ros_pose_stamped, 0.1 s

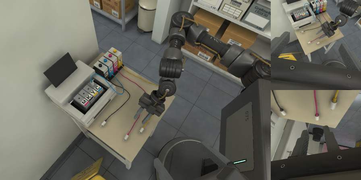R 474 -47 104, 36 55 -75, -93 14 -35, 34. L 347 149 489, 53 -59 -61, -81 -57 -14, 110. Camera 446 241 902, 10 -47 -88, -96 -27 4
right_pose: {position: {x: 0.4736, y: -0.0473, z: 0.1038}, orientation: {x: -0.653, y: 0.669, z: 0.077, w: 0.346}}
right_gripper: {position: 0.0336}
left_pose: {position: {x: 0.3473, y: 0.1485, z: 0.4893}, orientation: {x: 0.783, y: -0.438, z: 0.417, w: 0.146}}
left_gripper: {position: 0.1100}

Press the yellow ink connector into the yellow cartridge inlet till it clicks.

right_pose: {position: {x: 0.4523, y: -0.0417, z: 0.0687}, orientation: {x: -0.571, y: 0.742, z: 0.182, w: 0.300}}
left_pose: {position: {x: 0.3474, y: 0.1489, z: 0.4891}, orientation: {x: 0.783, y: -0.438, z: 0.418, w: 0.146}}
